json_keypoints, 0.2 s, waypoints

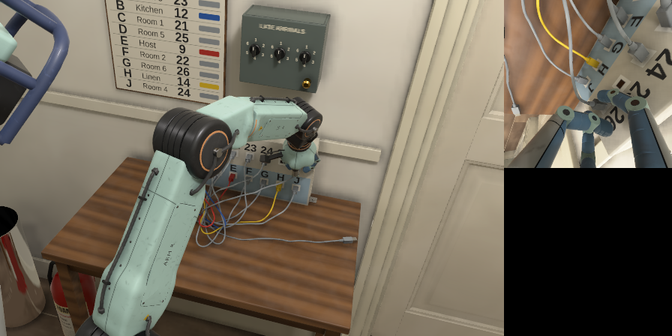R 601 -202 144, 45 1 -89, 89 0 45, 34, tips 0 26 111, 21 13 146, -21 13 146. Base. Camera -409 -289 843, 80 17 -57, 24 -97 6
{"arm": {"points": [546.6, -203.3, 250.6, 576.8, -202.6, 131.4, 624.9, -202.4, 155.7], "thumb": [0.0, 25.7, 110.9], "index": [20.9, 12.7, 146.4], "middle": [-21.3, 12.6, 146.3]}, "base": [0.0, 0.0, 0.000]}

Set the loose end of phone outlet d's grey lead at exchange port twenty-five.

{"arm": {"points": [531.1, -213.6, 268.6, 560.9, -214.2, 149.2, 609.6, -216.1, 173.9], "index": [20.9, 12.6, 146.4], "middle": [-21.4, 12.6, 146.2]}, "base": [0.2, 0.0, 0.000]}
